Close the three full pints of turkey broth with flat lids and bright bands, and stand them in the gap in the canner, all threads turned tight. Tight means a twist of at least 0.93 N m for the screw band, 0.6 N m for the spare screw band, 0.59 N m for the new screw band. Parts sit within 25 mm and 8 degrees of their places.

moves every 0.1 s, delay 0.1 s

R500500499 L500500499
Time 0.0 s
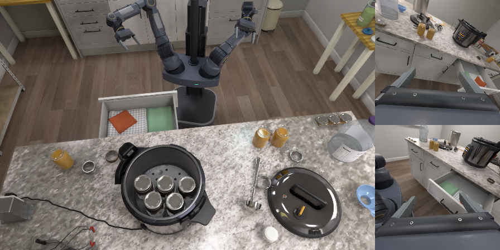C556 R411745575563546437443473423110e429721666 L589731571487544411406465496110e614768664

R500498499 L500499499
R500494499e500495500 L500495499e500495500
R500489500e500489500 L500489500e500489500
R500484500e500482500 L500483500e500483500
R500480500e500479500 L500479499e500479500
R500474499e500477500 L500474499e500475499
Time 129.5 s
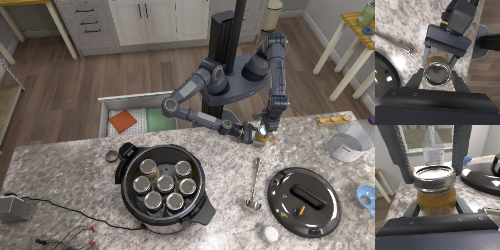C556 R606776419596525485485500401076e477743447 L601759420500600501500499600069e606676494

L501502501499554501500
L501502501499554501500
L501502501499554501500
L501502501499555501500
L501502500500555502500
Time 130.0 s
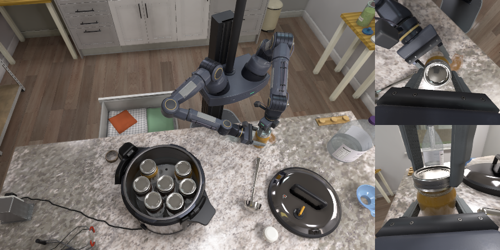C556 R606776419596524485485500401076e476743447 L601760420501600501582499558069e614675493

L501502500500554502500
L501502501500555502500
L500502501500554502500
L500502501500554501500
L500502501500555502500
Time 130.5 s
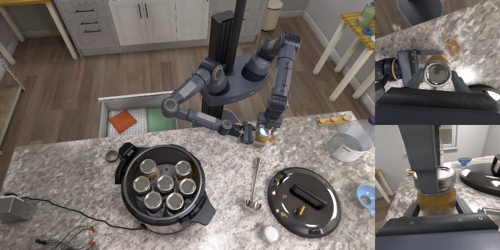C556 R606776419596524485485500401076e476743448 L601760420501600500594499467069e621676491

L500502501501554502500
L500502501501554501500
L500502502501555501500
L500502502501555501500
L500502502501555501500
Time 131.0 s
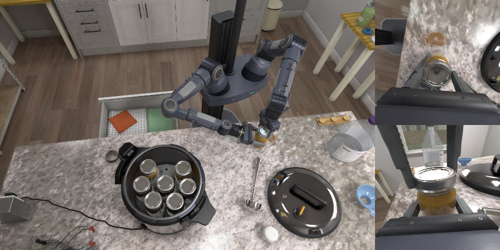C556 R606776419596524485485500401075e476744448 L601760419501600499527499404069e628678490

R501500502 L500502502502554501500
L500502502502554500500
L500502503501552500500
L500502503501548500500
L500502503502540500500
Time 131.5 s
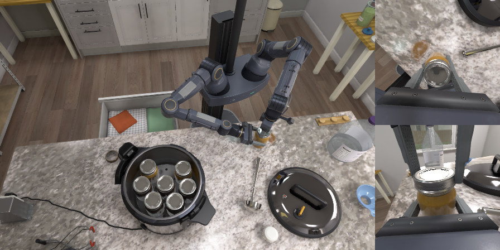C556 R606776419596523485485500401075e476744448 L601760419500600499438499421069e635681488

L500502502502533499500
L500502503501528499500
L500502503501526499500
L501502503501523499500
L501502503502518499500
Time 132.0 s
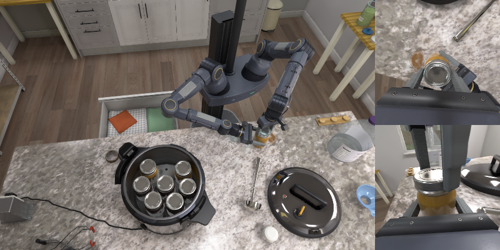C556 R606776419596524484483499401075e476744448 L601760419499600499406499466069e638683487

L501502503501513499500
hold
hold
R501500504501493501528 L501501503501504499500
L501501503501501499500
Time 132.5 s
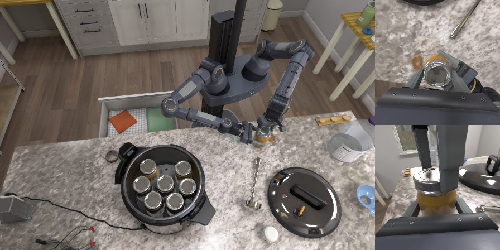C556 R606776418595524479479499402075e476744448 L601760419499600499403499476069e639684486

L501500502501497499500
L501500502501495499500
R501499502500496501500 L501500501501495499500
hold
hold
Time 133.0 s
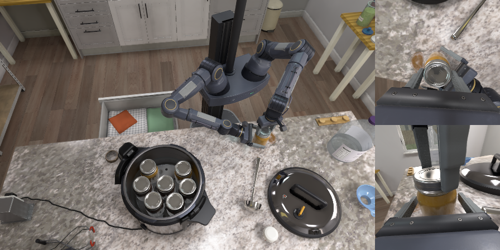C556 R606776419596524484484500401103e476743448 L601760419499600500405499470069e638684486

R500499501 L501499502
R496498502 L501493502
R489496503 L501485502
R478494505 L500470501
R469491506500500501500e476493525 L500457502
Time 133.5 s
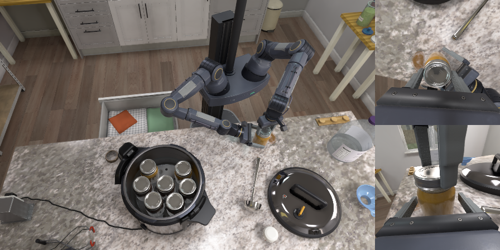C556 R604776419596525485485500401103e475742449 L601759419500600501405500469069e638683487

R464490504501501506500e479469522 L504447504499497500500
R466490501502503513500e488440515 L511447508500494500500
R472491497504504520500 L524454516500487500500
R476491494505505524500 L535461524499480500500
R479491493506506526500 L545467530499474499500
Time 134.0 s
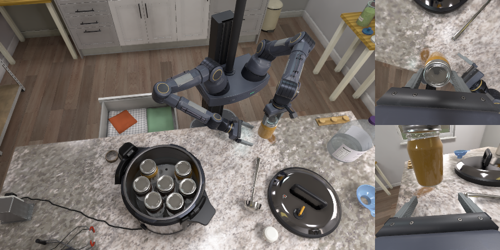C556 R587772419590540483482500402103e467720458 L605736422500600501408500461069e638676493

R480491493506506525500 L549472533500472500500
R483492494505505520500 L549476533500472500500
R487493495503504515500 L549476534500471499500
R493496498502502508500 L548476533500471499500
L548475533500472499500
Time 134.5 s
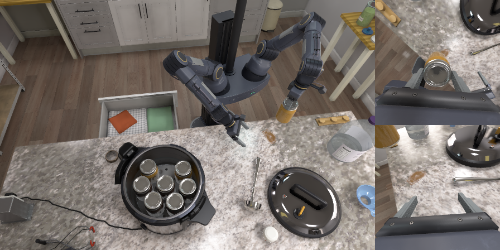C556 R578768416566572481472500404103e487679464 L630722438500600500438500422069e650663514

L549475533499471500500
L549475533499471500500
L549476533500472500500
L549475533500472499500
L548475533499472499500
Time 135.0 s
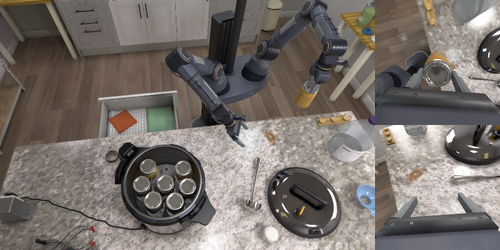C556 R577767415564574482472501404103e489677464 L655711455501600499485499401069e655657534

L550475534499470499500
L549476533499471500500
L549475533500471500500
L548476533499472500500
L549475533499471499500
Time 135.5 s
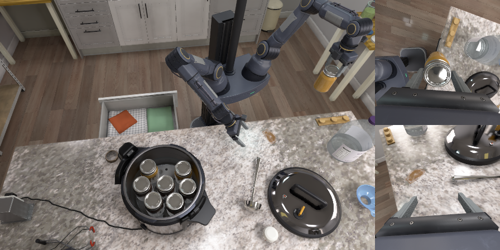C556 R577767415564574482472501404103e489677464 L680699472501600499536499407069e656656546

L549475533499471499500
L547476532499472500500
L543479529499475500500
L536481525500479499500
L525486518500485499500
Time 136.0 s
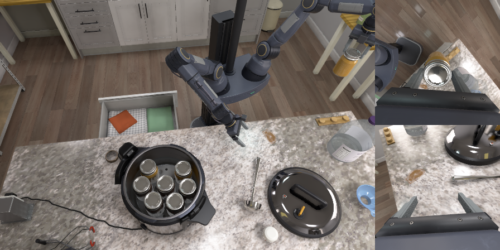C556 R577767415564574482472501404103e489677464 L705688488502600498577497437069e659657547

L515490512499490500500
L507495506499495500500
hold
hold
hold
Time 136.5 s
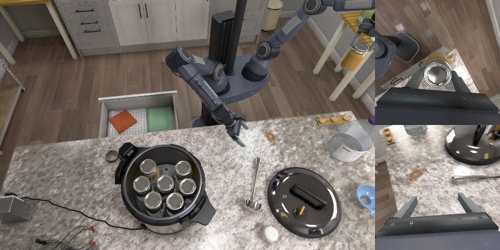C556 R577767415564574482472501404103e489677464 L713684494503600498587497450069e661658545

hold
hold
R498500501 L498497501
R497500500 L497497501
hold
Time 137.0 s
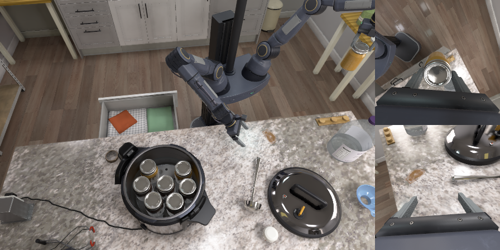C556 R577767415564574482472501404103e489677464 L713684494503600498587497450069e661658545

hold
hold
hold
B500496494
B500489482
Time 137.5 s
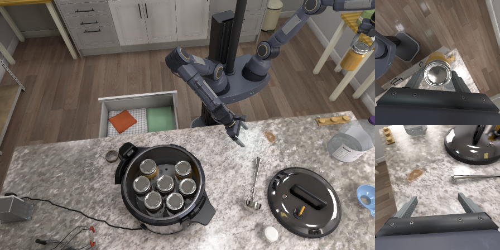C556 R577768415564574482472501404103e488678464 L713684494503600498587497450069e661658546

B500481469
B499474457
B498467446
B498461436
B498457428
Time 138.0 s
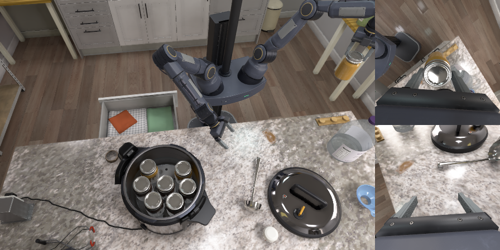C556 R552768411562574474461501408103e470678471 L696684473502600498580497440069e650658531

R499499501 B497453422
B497452421
B497451420
B497453422
B497454424
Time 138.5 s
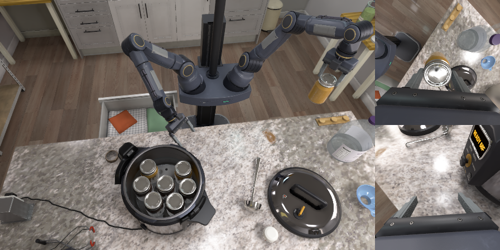C556 R494768414552574458437501422103e431677494 L649684435502600497561497421069e621658503

B497458430
B498464439
B498470450
B499476461
B500483473
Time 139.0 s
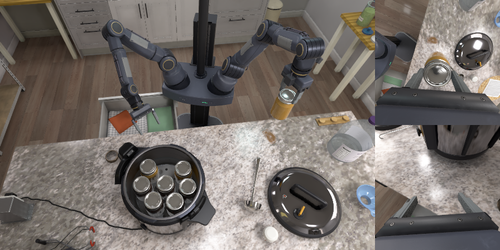C556 R446768430541574447421501439103e404678522 L601684413501600497540497409069e591658486

B500492485
B502495490
B508489481
B516477465
B522466449
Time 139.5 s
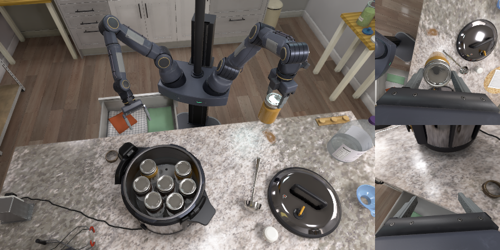C556 R434767436537574444417500445103e397678530 L588684408501600497534497406069e581658481

B526459438
B528454431
B528453429
B527455431
B524461440
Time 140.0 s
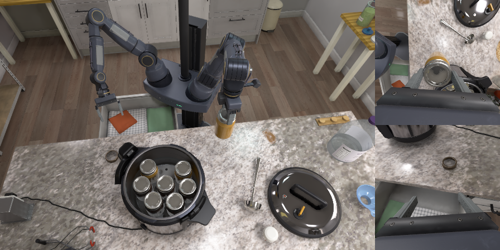C556 R388768449524574438407501464103e374678549 L533684388500600497512497401069e543658461

B520469452
B513481470
B505492486
hold
hold
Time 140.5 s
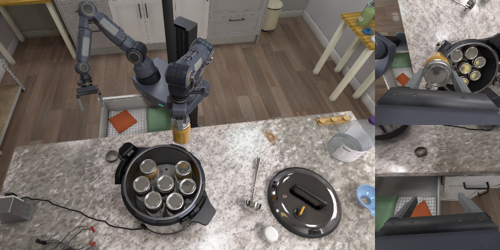C556 R360768464515574435402501479103e362677565 L494684383500600497497497400069e516658453

hold
hold
hold
hold
hold
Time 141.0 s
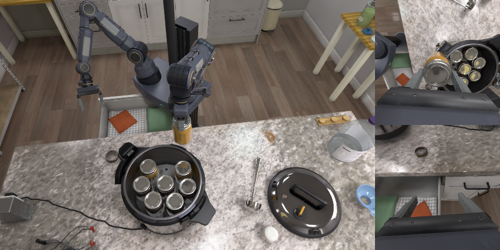C556 R361768464515574435402501479103e362678565 L495684382500600497498497400069e516658453

hold
hold
L498498499501505500500
L494498497502511500500
L489499492501520500500
